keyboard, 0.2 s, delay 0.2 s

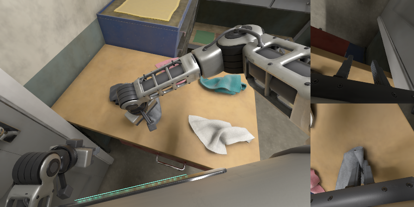R -28 511 267, 21 95 22, -66 30 -68, 8. L -236 505 128, 4 91 41, -100 0 9, 46. Base. Head -12 57. Camera 1338, 0 84 54, 100 0 0

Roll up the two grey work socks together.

R> a1 r1 s22 k4 j4 x4
